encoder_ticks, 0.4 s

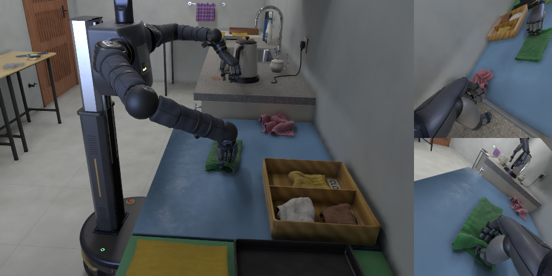R joints 76 56 -106 90 129 -47 -81, 473 -215 25, -3 8 -100, 0 100 8, 19, tips 15 31 124, 21 65 125, 4 65 125, -13 63 121, -28 64 110. L joints 57 84 -56 126 82 -57 12, 448 302 212, 0 0 -100, -86 51 0, 30, tips 15 -25 124, 21 -69 125, 4 -70 125, -13 -70 122, -28 -71 109. Torso joints 689. Base. Camera 558 -1333 670, -11 89 -43, 99 14 2
2910,2681,847,3071,3518,1513,1126,19,15,31,124,21,65,125,4,65,125,-13,63,121,-28,64,110,2702,3009,1410,3478,2976,1401,2179,30,15,-25,124,21,-69,125,4,-70,125,-13,-70,122,-28,-71,109,689,0,0,2048

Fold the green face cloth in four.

2946,2673,819,3088,3462,1513,1193,37,15,21,125,21,72,125,4,72,126,-13,73,122,-27,75,110,2702,3009,1410,3478,2976,1401,2179,30,15,-25,124,21,-69,125,4,-69,125,-13,-69,122,-28,-71,109,689,0,0,2048
